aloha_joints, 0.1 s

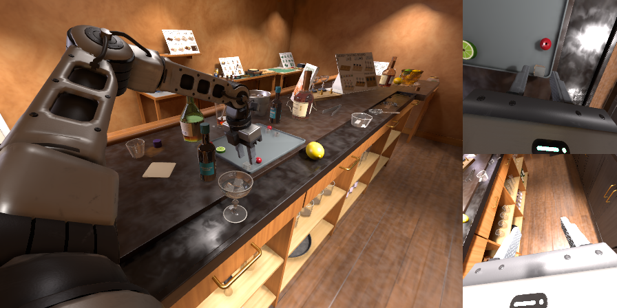R joints 112 64 -91 120 62 -64 -124, 530 -232 247, 84 12 -53, 14 -99 0, 76. L joints -45 123 24 82 -63 55 6, 510 448 52, 25 -1 -97, -2 -100 1, 40. Torso joints 485. Base. Head 48 30. Camera 101 67 383, 58 64 -50, 74 -67 0
[-0.788, 2.153, 0.422, 1.438, -1.106, 0.958, 0.108, 0.37, 1.962, 1.122, -1.592, 2.087, 1.091, -1.118, -2.172, 0.69, 0.485, 0.000, 0.000, 0.000, 0.837, 0.523]

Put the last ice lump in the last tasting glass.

[-0.822, 2.154, 0.418, 1.441, -1.111, 0.918, 0.111, 0.37, 1.962, 1.122, -1.592, 2.087, 1.091, -1.118, -2.172, 0.69, 0.485, 0.000, 0.000, 0.000, 0.834, 0.523]
